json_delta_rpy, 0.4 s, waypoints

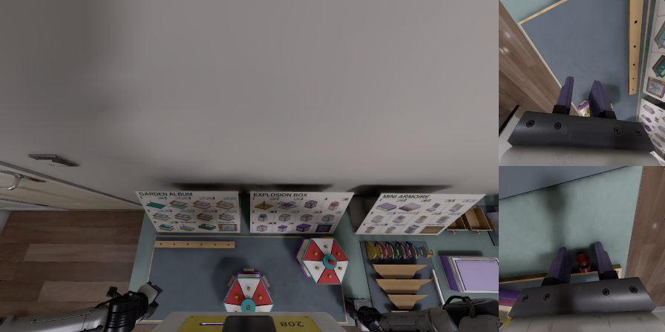R -70 -461 14, 0 -4 -100, -100 2 -1, 40. L 21 343 215, 0 0 -100, 86 -51 0, 28. Base. Head 0 69. Camera 216 0 994, 36 0 -93, 0 -100 0

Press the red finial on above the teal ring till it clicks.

{"right": {"position": {"x": 0.0, "y": -0.1, "z": 0.2}, "grip": 0.00}, "left": {"position": {"x": 0.1, "y": 0.0, "z": 0.0}}, "base": {"forward": 0.0, "left": 0.1, "turn_left": 0.0}}
